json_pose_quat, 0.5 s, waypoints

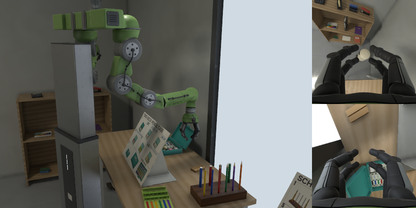R 460 -288 904, -7 -4 -100, -83 56 4, 24, tips 19 -20 146, 18 20 147, -18 20 146, -18 -21 147. L 379 621 1322, 42 61 -67, 90 -35 25, 25, tips 18 21 147, 18 -20 147, -18 -20 147, -18 20 147. Base. Camera -743 -1280 1489, 66 71 -24, 73 -68 0
{"right": {"position": [0.460, -0.288, 0.904], "rotation": [0.041, 0.469, -0.882, 0.001], "gripper": 0.024, "thumb": [0.019, -0.020, 0.146], "index": [0.018, 0.020, 0.147], "middle": [-0.018, 0.020, 0.146], "ring": [-0.018, -0.021, 0.147]}, "left": {"position": [0.379, 0.621, 1.322], "rotation": [0.125, -0.726, -0.556, -0.385], "gripper": 0.025, "thumb": [0.018, 0.021, 0.147], "index": [0.018, -0.020, 0.147], "middle": [-0.018, -0.020, 0.147], "ring": [-0.018, 0.020, 0.147]}, "base": [0.000, 0.000, 0.000]}

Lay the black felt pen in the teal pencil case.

{"right": {"position": [0.397, -0.475, 0.931], "rotation": [0.025, 0.421, -0.907, -0.006]}, "left": {"rotation": [0.125, -0.727, -0.556, -0.384], "index": [0.018, -0.021, 0.147], "middle": [-0.018, -0.021, 0.147], "ring": [-0.018, 0.021, 0.147]}}
